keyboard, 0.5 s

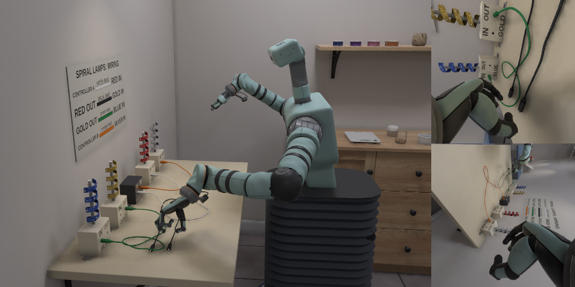R -14 415 2008, -64 72 28, -40 0 -92, 15, tips 14 20 91, 14 59 92, 5 36 62. L -139 613 1111, -2 80 -60, 100 0 -4, 18, tips 14 -18 90, 14 -60 91, 5 -36 63. Base. Camera 659, 0 28 96, 100 0 0

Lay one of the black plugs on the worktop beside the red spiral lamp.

L> a3 f8 s4 x6 thumb 0 -4 0 index 0 3 -1 middle 0 0 -1
